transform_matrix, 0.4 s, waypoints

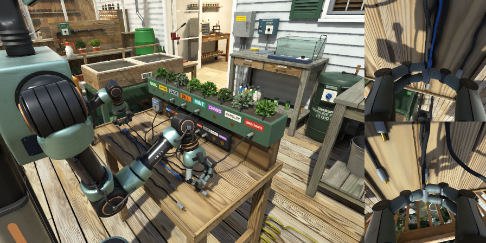R 444 -276 70, 14 -27 -95, 99 5 13, 5, tips 0 -12 130, 12 8 131, -12 11 132. L 409 340 71, 18 20 -96, -98 -8 -20, 5, tips 0 12 129, 12 -8 130, -12 -10 131. Base. Camera 45 -707 629, 52 71 -47, 80 -60 -3
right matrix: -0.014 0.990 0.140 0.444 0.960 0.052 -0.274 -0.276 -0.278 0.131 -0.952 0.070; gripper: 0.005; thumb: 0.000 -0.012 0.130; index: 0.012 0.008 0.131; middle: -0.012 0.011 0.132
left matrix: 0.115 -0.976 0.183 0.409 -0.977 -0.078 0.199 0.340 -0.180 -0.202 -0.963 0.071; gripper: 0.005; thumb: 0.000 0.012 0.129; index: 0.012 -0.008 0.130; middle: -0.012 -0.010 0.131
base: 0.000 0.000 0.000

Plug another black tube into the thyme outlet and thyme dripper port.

right matrix: 0.001 0.950 0.313 0.412 0.972 0.072 -0.223 -0.277 -0.235 0.305 -0.923 0.115; gripper: 0.000; thumb: 0.000 0.012 0.110; index: 0.012 -0.012 0.117; middle: -0.012 -0.012 0.116
left matrix: 0.110 -0.945 0.309 0.396 -0.982 -0.056 0.180 0.335 -0.153 -0.323 -0.934 0.121; gripper: 0.000; thumb: 0.000 -0.011 0.110; index: 0.012 0.011 0.116; middle: -0.012 0.012 0.117
